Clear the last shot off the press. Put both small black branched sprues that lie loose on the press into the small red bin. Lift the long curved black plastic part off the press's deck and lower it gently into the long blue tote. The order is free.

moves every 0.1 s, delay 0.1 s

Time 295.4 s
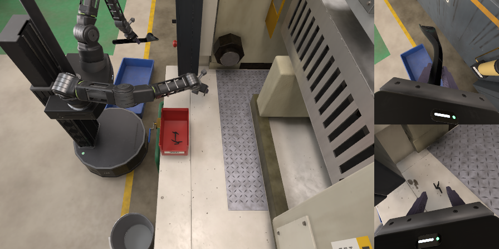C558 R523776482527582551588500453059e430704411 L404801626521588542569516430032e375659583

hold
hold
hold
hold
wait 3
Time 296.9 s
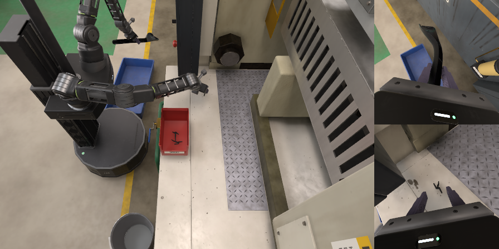C558 R523776482527582551588500453059e430704411 L404801626521588542569516430032e375659583

hold
hold
hold
hold
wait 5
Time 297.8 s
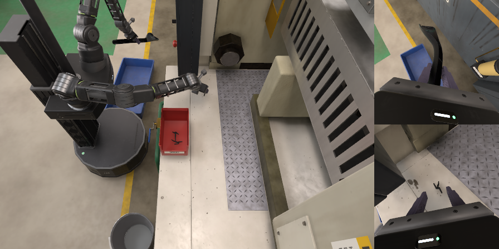C558 R523776482527582551588500453059e430704411 L404801626521588542569516430032e375659583

hold
hold
hold
hold
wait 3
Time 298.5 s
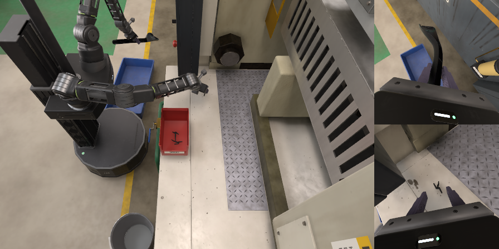C558 R523776482527582551588500453059e430704411 L404801626521588542569516430032e375659583

hold
hold
hold
hold
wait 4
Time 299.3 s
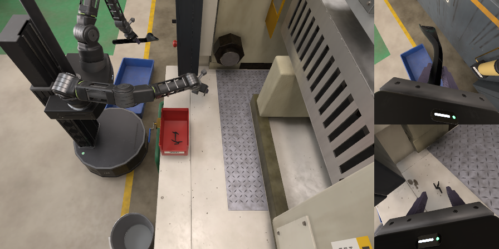C558 R523776482527582551588500453059e430704411 L404801626521588542569516430032e375659583

hold
hold
hold
hold
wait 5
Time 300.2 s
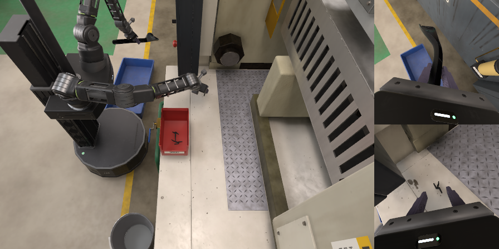C558 R523776482527582551588500453059e430704411 L404801626521588542569516430032e375659583

hold
hold
hold
hold
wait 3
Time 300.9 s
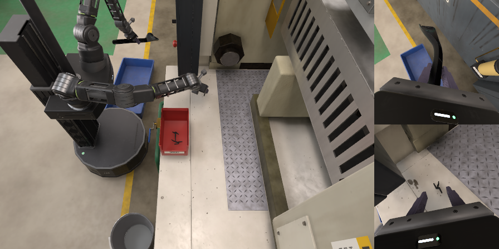C558 R523776482527582551588500453059e430704411 L404801626521588542569516430032e375659583

hold
hold
hold
hold
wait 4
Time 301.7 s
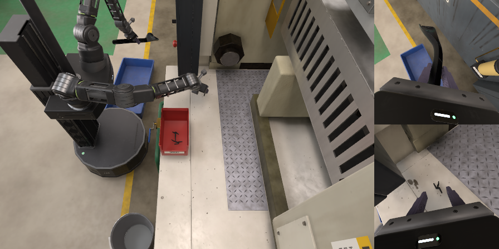C558 R523776482527582551588500453059e430704411 L404801626521588542569516430032e375659583

hold
hold
hold
hold
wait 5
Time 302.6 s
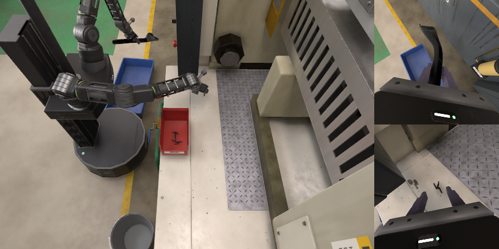C558 R523776482527582551588500453059e430704411 L404801626521588542569516430032e375659583

hold
hold
hold
hold
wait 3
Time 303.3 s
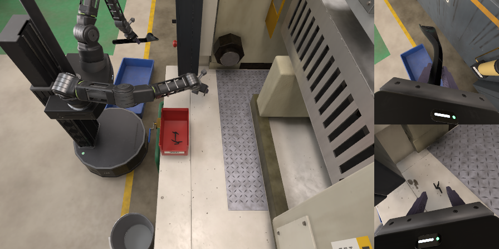C558 R523776482527582551588500453059e430704411 L404801626521588542569516430032e375659583

hold
hold
hold
hold
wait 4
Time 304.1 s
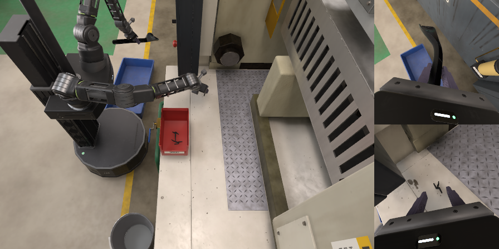C558 R523776482527582551588500453059e430704411 L404801626521588542569516430032e375659583

hold
hold
hold
hold
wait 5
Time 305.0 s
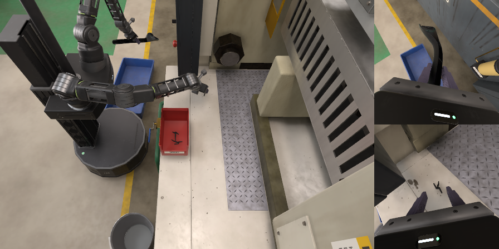C558 R523776482527582551588500453059e430704411 L404801626521588542569516430032e375659583

hold
hold
hold
hold
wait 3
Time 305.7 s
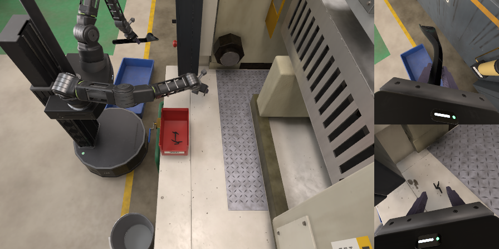C558 R523776482527582551588500453059e430704411 L404801626521588542569516430032e375659583

hold
hold
hold
hold
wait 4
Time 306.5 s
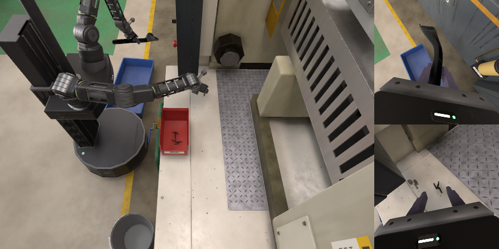C558 R523776482527582551588500453059e430704411 L404801626521588542569516430032e375659583

hold
hold
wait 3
R502503500501497499492
R504508501502494499475
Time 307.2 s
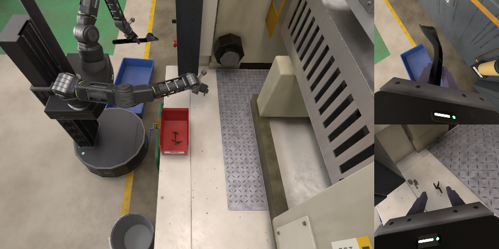C558 R524776482526582552589500455059e431705412 L404801626521588542569516430032e375659583

R507513503503491499500
R508515504504489499465
R507514503503489499500
R504512502502492499500
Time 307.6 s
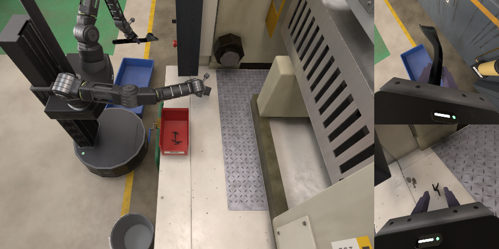C558 R527783484519579559595501469035e433717423 L404801626521588542569516430032e375659583

R501511502501496499500
R501510502501499499500
R501509502e498511527
R499509502e497511531
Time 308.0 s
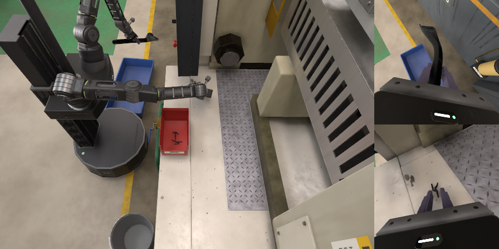C558 R528787485517577561596500473024e433723436 L404801626521588542569516430032e375659583

R498507501e498506514
R498504499e500501494
Re501499491
hold
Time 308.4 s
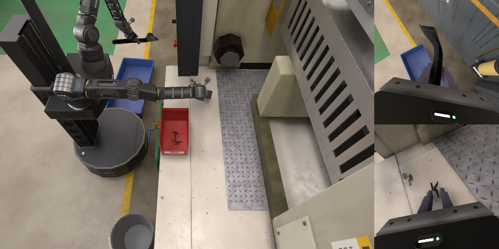C558 R528790486517578561596500473024e433724437 L404801626521588542569516430032e375659583

hold
R499498499500500500476
hold
R498499499
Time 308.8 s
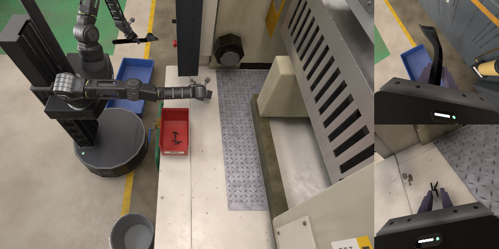C558 R528790486517578561596500472024e433724437 L404801626521588542569516430032e375659583

hold
hold
hold
hold
